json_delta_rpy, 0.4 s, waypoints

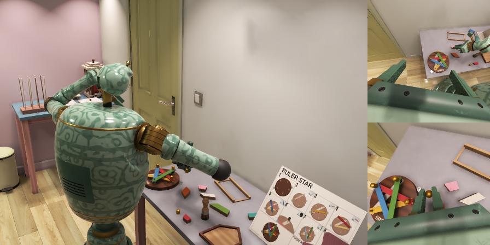R 459 -172 122, 59 7 -81, 11 -99 0, 17. L 403 208 435, 48 -46 -75, -73 -68 -6, 110. Base. Camera -950 -943 970, 82 46 -34, 50 -87 2

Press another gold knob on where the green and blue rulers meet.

{"right": {"position": {"x": -96.4, "y": 137.8, "z": -10.0}, "rotation": {"roll": 0.3, "pitch": 0.3, "yaw": 19.8}, "grip": 0.00}, "left": {"position": {"x": -0.1, "y": 0.0, "z": 0.1}}}
